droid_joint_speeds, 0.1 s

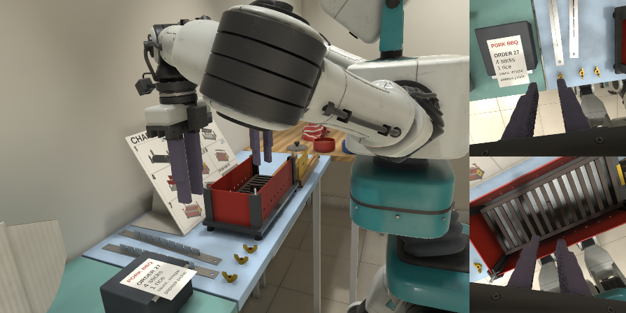R joints 118 15 -101 103 -64 81 -64, 376 -8 1017, 1 1 -100, -54 -84 -1, 26. L joints 137 65 -119 112 113 -97 43, 385 324 1057, 0 0 -100, -1 -100 0, 30. Torso joints 347. Base. Camera 58 763 1279, 45 -85 -29, -89 -44 -8

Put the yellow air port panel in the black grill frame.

[0.15, 0.65, -0.11, 0.63, 0.00, -0.02, 0.69, 0.79, 0.00, 0.00, 0.00, 0.00, 0.00, 0.00, 0.00, 0.77, 0.000, 0.000, 0.000, 0.00]
